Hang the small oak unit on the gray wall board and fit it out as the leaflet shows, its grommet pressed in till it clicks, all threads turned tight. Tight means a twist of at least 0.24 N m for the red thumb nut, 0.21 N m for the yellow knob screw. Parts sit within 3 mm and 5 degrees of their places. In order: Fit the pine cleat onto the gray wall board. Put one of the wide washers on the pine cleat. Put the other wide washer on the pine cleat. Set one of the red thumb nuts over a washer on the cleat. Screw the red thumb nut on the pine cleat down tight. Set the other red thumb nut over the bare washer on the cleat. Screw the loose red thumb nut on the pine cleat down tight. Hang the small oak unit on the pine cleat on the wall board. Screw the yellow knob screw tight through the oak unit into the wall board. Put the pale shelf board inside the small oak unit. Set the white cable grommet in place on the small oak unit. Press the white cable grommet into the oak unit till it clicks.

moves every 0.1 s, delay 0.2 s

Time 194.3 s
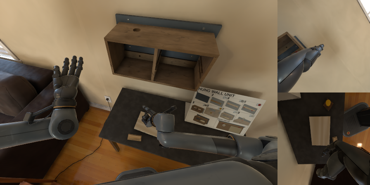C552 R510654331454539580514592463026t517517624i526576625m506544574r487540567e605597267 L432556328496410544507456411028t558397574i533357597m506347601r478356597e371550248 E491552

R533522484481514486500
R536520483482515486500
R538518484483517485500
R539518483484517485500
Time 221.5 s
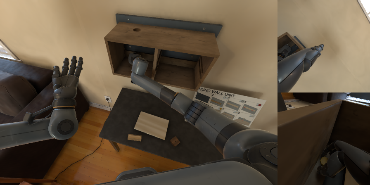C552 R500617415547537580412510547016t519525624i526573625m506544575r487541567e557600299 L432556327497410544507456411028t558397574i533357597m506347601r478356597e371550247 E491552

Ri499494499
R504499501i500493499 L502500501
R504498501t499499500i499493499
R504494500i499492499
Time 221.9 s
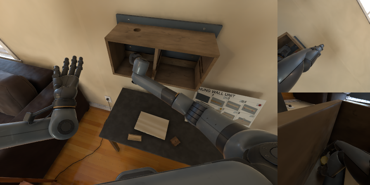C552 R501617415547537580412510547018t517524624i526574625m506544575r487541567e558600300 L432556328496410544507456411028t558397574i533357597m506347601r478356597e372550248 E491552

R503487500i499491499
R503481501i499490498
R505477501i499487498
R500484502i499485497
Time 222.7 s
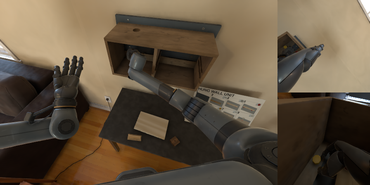C552 R494611417548537580413510548013t517523624i525561623m506544575r487541567e551597303 L432556328497410544508456411028t558397574i533357597m506347601r478356597e371550248 E491552

R500509498i501509502 L499499498
R503513498t502502500
R503515499t504503500
R508514499t507503500 L500501502
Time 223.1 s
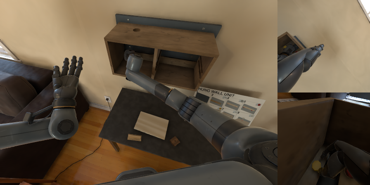C552 R493614418548536580413510548018t512521623i525568625m506544575r487541567e550597303 L432556328497410544507456411028t558397574i533357597m506347601r478356597e371550248 E491552

R519510496t509506500e521506495
R522504495t508508499
R514498497t502503500
R506493499t498500500 L502499499
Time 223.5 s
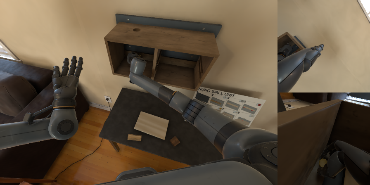C552 R500617415548537580412510547017t519524624i526571625m506544575r487541567e557599300 L432556327496410544507456411028t558397574i533357597m506347601r478356597e372550247 E491552

R503487500
R502482501t498499500i500494500
R505479501t499499500i499491499
R500485502i499488499 L503499499
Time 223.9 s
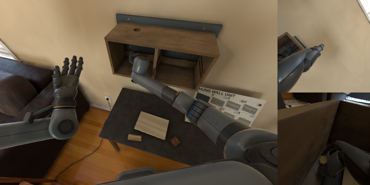C552 R500614415547537580412510547020t517524624i526577626m506544575r487541567e559598301 L432556327496410544507456411028t558397574i533357597m506347601r478356597e372550247 E491552

R484497506i499487498
R476506508i499490498
R483506505i500498499
R494506501i500504501 L497500500
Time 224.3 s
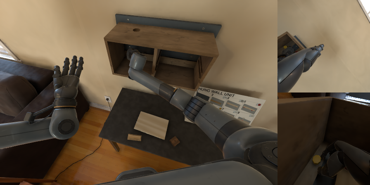C552 R494611417548537580413510548014t517523624i525565624m506544575r487541567e552596304 L432556328497410544508456411028t558397574i533357597m506347601r478356597e371550248 E491552

R501510498i500505501
R503513498
R503514499t504503500i500502500
R507513499t506504500 L499501502
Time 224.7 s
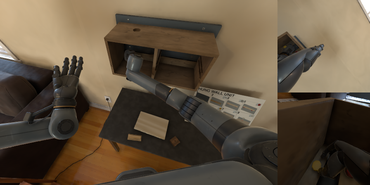C552 R493614418548536580413510548019t512520623i525568625m506544575r487541567e551597304 L432555328497410544507456410028t558397574i533357597m506347601r478356597e371550249 E491552

R518509496t508507500
R522504495
R514498497t502503500
R507493499t499499500 L502499499
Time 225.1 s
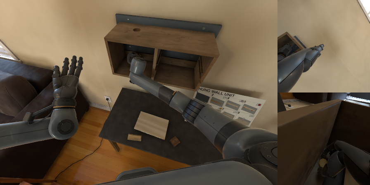C552 R500617415547537580412510547017t519524624i526571625m506544575r487541567e557599300 L432556327496410544507456411028t558397574i533357597m506347601r478356597e372550247 E491552

R503488501t498498500i500496500
R502482501i499493500
R505479501i499491499
R500486502i499488498
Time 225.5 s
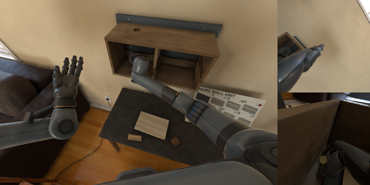C552 R500614415547537580412510547021t517523624i526577626m506544575r487541567e559599301 L432556328496410544507456411028t558397574i533357597m506347601r478356597e372550247 E491552

R484497506i499487498 L503499499
R476505507i499489498
R483506504i500497500 L499501501
R494507501i500503501 L498501500
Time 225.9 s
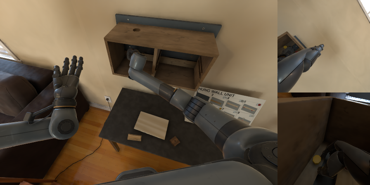C552 R494611417548537580413510548015t517523624i525565624m506544575r487541567e552596304 L432555328497410544508456411028t558397574i533357597m506347601r478356597e371550248 E491552

R501509499i500506501
R503511499t501503500 L501499499
R502509500t503504500
Rt505504500 L499501502
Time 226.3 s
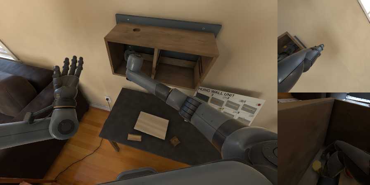C552 R493614418548536580413510548019t513520624i526569625m506544575r487541567e551597304 L432555328497410544507456411028t558397574i533357597m506347601r478356597e371550249 E491552

Rt507505500
Rt508506500
R501506501t508508499
R502510501t509509499
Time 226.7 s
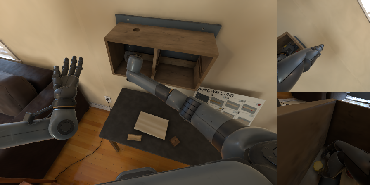C552 R493614417548536580413510548021t513519624i526570625m506544575r487541567e551597303 L432556328496410544507456411028t558397574i533357597m506347601r478356597e371550248 E491552

R508512500t508510499
R520509498t507510499 L500501503
R524502497
R517499499t500501500
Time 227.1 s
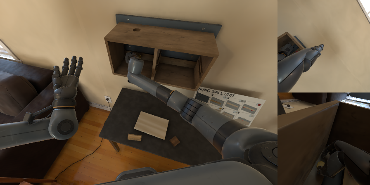C552 R497617416548537580413510547012t521528623i526570625m506544575r487541567e555599301 L432556328496410544507456411028t558397574i533357597m506347601r478356597e372550248 E491552

R506494500t497496501
R504488500t495495501i500496500
R503482501t496495501i500494499
R505479501t497497500i499491499 L502499500
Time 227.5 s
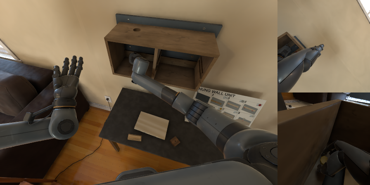C552 R500616415547538580412510547017t520526623i526576626m506544575r487541567e558599300 L432556328496410544507456411028t558397574i533357597m506347601r478356597e372550248 E491552

R500485503i499488498 L503499499
R485498507i499487498
R476506508i499490498
R481506504i500497499
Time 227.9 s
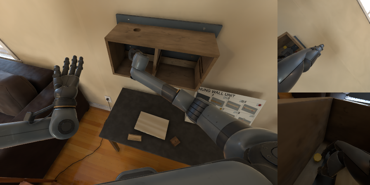C552 R497611417547537580413510547016t517523624i525568625m506544575r487541567e555597303 L432556328497410544508456411028t558397574i533357597m506347601r478356597e371550248 E491552

R493506500i500503501
R501509498i501505501 L499499499
R503512498t502503500 L501499499
R503514499t504503500 L501500500
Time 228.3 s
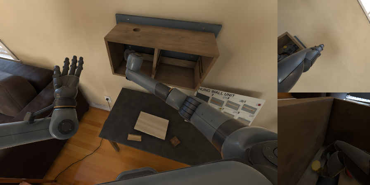C552 R493613418548536580413510548018t513521623i525567625m506544575r487541567e551597303 L432556328496410544507456411028t558397574i533357597m506347601r478356597e372550248 E491552

R508514499t506504500i500501500
R520510498t508506500
R524504498t506506500
R517498498e516500498
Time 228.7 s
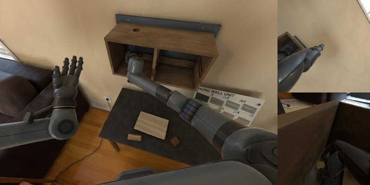C552 R497617416548537580413510548017t517523624i526569625m506544575r487541567e555599301 L432556328496410544507456411028t558397574i533357597m506347601r478356597e372550248 E491552

R507493498t499499500 L502499499
R502487500t497498500
R501481501i499493499
R504478500i499490499
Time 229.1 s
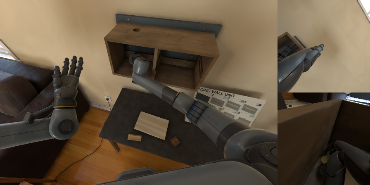C552 R500616415547537580412510547019t518524624i526577626m506544575r487541567e559599300 L432556328496410544507456411028t558397574i533357597m506347601r478356597e372550248 E491552

R500485501i499488499
R484497506i499487499 L504499499
R476506507i499490498
R482506504i500497499 L498500501
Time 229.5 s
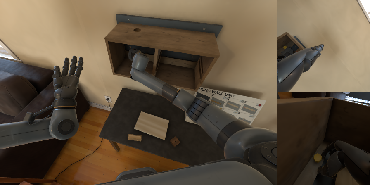C552 R497611417547537580413510547016t517523624i525568625m506544575r487541567e555597303 L432556328497410544507456411028t558397574i533357597m506347601r478356597e371551248 E491552

R494506501i500503500
R502509499i501505501 L500500499
R504513499i500505501 L501500499
R503515500t504503500
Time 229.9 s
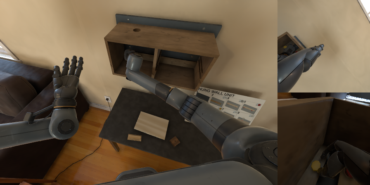C552 R493613418548536580413510548018t514521624i525567624m506544575r487541567e552596304 L432556328496410544507456411028t558397574i533357597m506347601r478356597e372550248 E491552

R507513499t506504500
R519509497t508507500
R523504496t506508499
R515498497t502503500 L502499500
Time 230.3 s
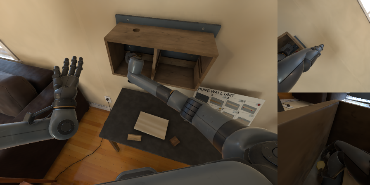C552 R498617416548537580413510548018t517522624i526570625m506544575r487541567e555598302 L432556328496410544507456411028t558397574i533357597m506347601r478356597e372550248 E491552

R506493499t499499500
R503487500t498498500i500496499
R501482501t498498500i500493499
R503479501i499490499
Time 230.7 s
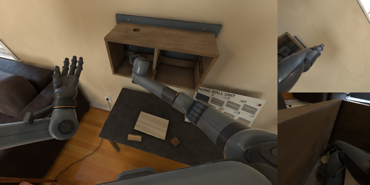C552 R501616415547537580412510547020t518524624i526577626m506544575r487541567e559599300 L432556327496410544507456411028t558397574i533357597m506347601r478356597e372550248 E491552

R500485502i499488498 L503499499
R485496506i499487498
R476505507i499490498
R482504504i500497500
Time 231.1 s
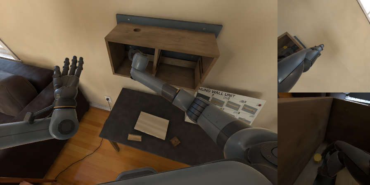C552 R497611417547537580413510547016t517523624i525568624m506544575r487541567e555597303 L432556328497410544508456411028t558397574i533357597m506347601r478356597e371551248 E491552

R493501501i500503501 L497501500
Ri501505501
R500500499
Rt500501500i500503500
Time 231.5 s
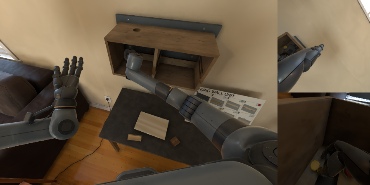C552 R493612418548537580413510548017t517522624i525567625m506544575r487541567e551596304 L432556328496410544507456411028t558397574i533357597m506347601r478356597e372550248 E491552

hold
hold
hold
hold
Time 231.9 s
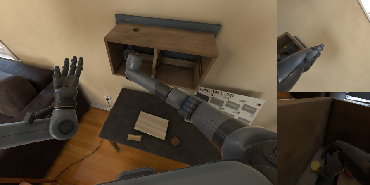C552 R493612418548537580413510548018t516522624i526570625m506544575r487541567e551596304 L432556328496410544507456411028t558397574i533357597m506347601r478356597e371550248 E491552

R501500501t501502500
R501500501
hold
hold
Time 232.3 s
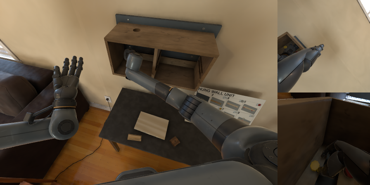C552 R493612418548537580413510548017t517523624i526570625m506544575r487541567e551596304 L432556328496410544507456411028t558397574i533357597m506347601r478356597e371550248 E491552

R500502500
R501504500
R502508500
R504513499
R504515500
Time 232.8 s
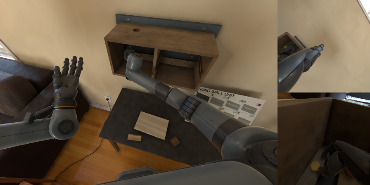C552 R493613418548537580413510547017t515523624i526570625m506544575r487541567e551596304 L432556328496410544507456411028t558397574i533357597m506347601r478356597e371550248 E491552

R506516501t506502500
R517512499t508503500
R526506498t506503499
R521500498t503500500
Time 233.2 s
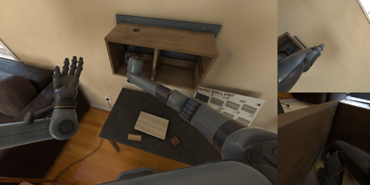C552 R496617416548537580413510548016t518525623i526570625m506544575r487541567e554598302 L432556328496410544507456411028t558397574i533357597m506347601r478356597e372550248 E491552

R508496498t499499500
R502489500t497499501i500497500
R500483501i500494500
R502479501t498499500i499492499
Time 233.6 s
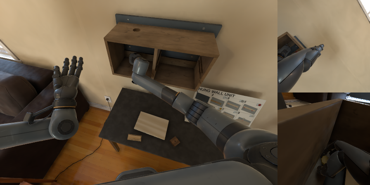C552 R501617415547538580412510547019t519524623i526576625m506544575r487541567e558599300 L432556327496410544507456411028t558397574i533357597m506347601r478356597e371550248 E491552

R503481501i499489499
R490492504i499488498
R477503507i499488498 L503499500
R478506506 L500500501
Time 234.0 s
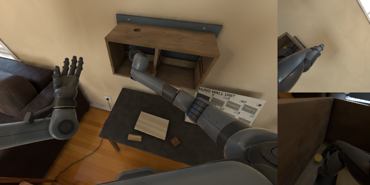C552 R498611416547537580412510547017t517523623i526570625m506544575r487541567e556597303 L432556328497410544507456411028t558397574i533357597m506347601r478356597e371550248 E491552

R490505502i500502500
R500508499i500505501
R503512498t501503500 L501500499
R504514499t503504500e503502499
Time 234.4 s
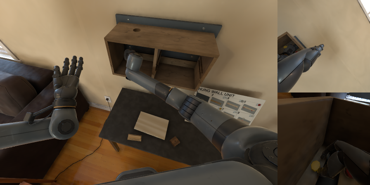C552 R493613418548537580413510548018t514520623i525567624m506544575r487541567e551596304 L432556328496410544507456411028t558397574i533357597m506347601r478356597e372550248 E491552

R505515500t505504500i500501500
R515511499t506505500
R525504497t504504500
R523500498 L502499501
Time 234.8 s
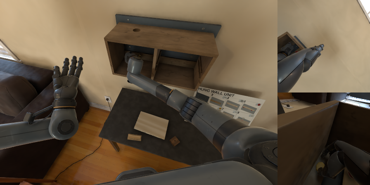C552 R496617416548537580413510547016t517524623i526569625m506544575r487541567e554598302 L432556328496410544507456411028t558397574i533357597m506347601r478356597e372550248 E491552

R511496499t500499500
R503490500t499498500
R501484501t498498500
R501479501i499493499
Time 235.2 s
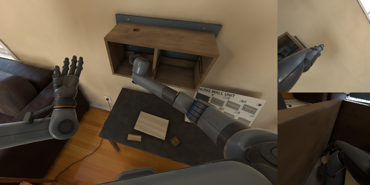C552 R500617415547538580412510547018t518524623i526575625m506544575r487541567e558599301 L432556328497410544507456411028t558397574i533357597m506347601r478356597e371550248 E491552

R502480501i499490499
R491492504i499488499
R478503508i499489498
R478506506
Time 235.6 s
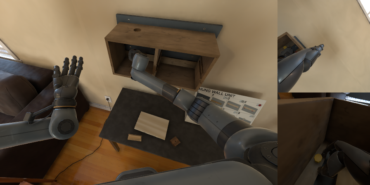C552 R498611416547537580412510547017t517523623i526570625m506544575r487541567e557596303 L432556328497410544507456411028t558397574i533357597m506347601r478356597e371550248 E491552

R489506502i500502500
R499508499i500505501
R504512498 L501499499
R504514499t503504500
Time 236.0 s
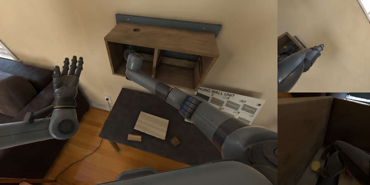C552 R493613418548536580413510548019t514520624i525567624m506544575r487541567e552596304 L432556328496410544507456411028t558397574i533357597m506347601r478356597e372550248 E491552

R505515499t506504500 L500501501
R514511498t508506500i500501500
R524506497t507508500
R520500497t504505500
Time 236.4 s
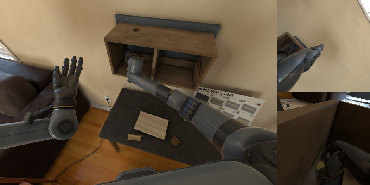C552 R496617417548537580413510548018t517522624i526569625m506544575r487541567e554598303 L432556328496410544507456411028t558397574i533357597m506347601r478356597e372550248 E491552

R510496498t500501500
R503489499t498498500i500498500 L501499499
R500485500t497497500i499495500
R500486501i499492499
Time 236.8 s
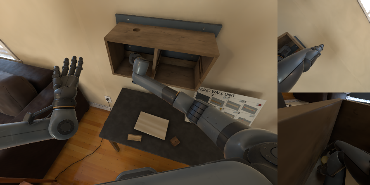C552 R501617415547537580412510547018t519525624i526576626m506544575r487541567e558599301 L432556328496410544507456411028t558397574i533357597m506347601r478356597e371550248 E491552

R504492500i499489499 L502499499
Ri499488498
Ri499487498
Ri499485497
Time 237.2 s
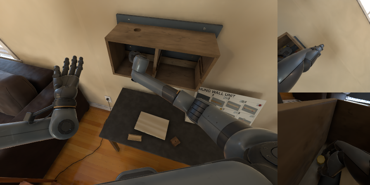C552 R500614415547537580412510547021t517523624i526577626m506544575r487541567e559598301 L432556328496410544507456411028t558397574i533357597m506347601r478356597e372550248 E491552

R506497501i499484497
R507490500i499483497
R502488501i499482496
R487497505i499482496
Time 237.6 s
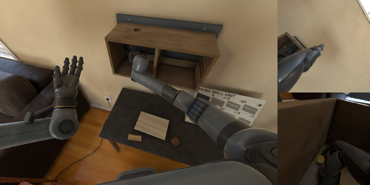C552 R500612415547537580412510547020t517523624i526575626m506544575r487541567e560598301 L432556328496410544507456411028t558397574i533357597m506347601r478356597e372550248 E491552

R477506507i499486496
R482507504 L499500500
R493506501i501506502
R500509499i501511503 L499500499
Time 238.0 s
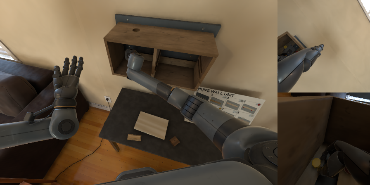C552 R493612418548537580413510548012t516522624i525557621m506544575r487541567e551595304 L432556328496410544507456411028t558397574i533357597m506347601r478356597e371550248 E491552

R502513498t502503500i501511503
R503515499t504504500
R507514500t506505500i500503501
R519508499
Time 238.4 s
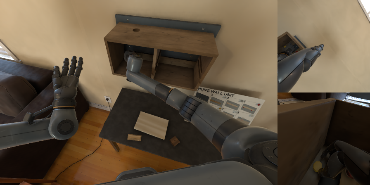C552 R493616417548536580413510548019t514520624i525568625m506544575r487541567e551597304 L432556328497410544507456410028t558397574i533357597m506347601r478356597e371550248 E491552

R526502496t503504499
R521500498t502501500 L503499501
R508495500t500499500
R502488501t498498500
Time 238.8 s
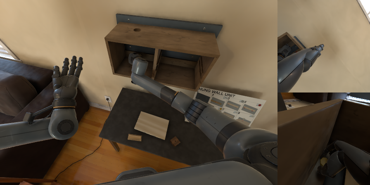C552 R500618415547537580412510547016t519526623i526573626m506544575r487541567e558599300 L432556328497410544507456411028t558397574i533357597m506347601r478356597e371550248 E491552

R501482501i500494499e505493506
R502478501t498498500
R500482502i499489498
R486495504i499488498
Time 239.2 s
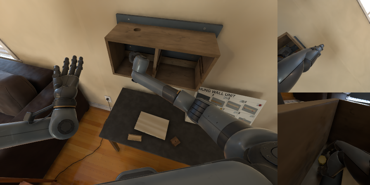C552 R500612415547537580412510547020t517524623i526577626m506544575r487541567e560597302 L432556328496410544507456411028t558397574i533357597m506347601r478356597e372550247 E491552

R476504507i499489498 L502500499
R481506505i500496499
R493506501i500503500 L497501501
R501509499i501505501
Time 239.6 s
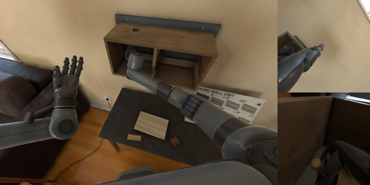C552 R493612418548537580413510548015t516522623i525564624m506544575r487541567e552595305 L432556328496410544507456411028t558397574i533357597m506347601r478356597e371550248 E491552

R504513498t502503500
R504515499t504503501 L501500500
R507515500t506503501
R519510498t507505500
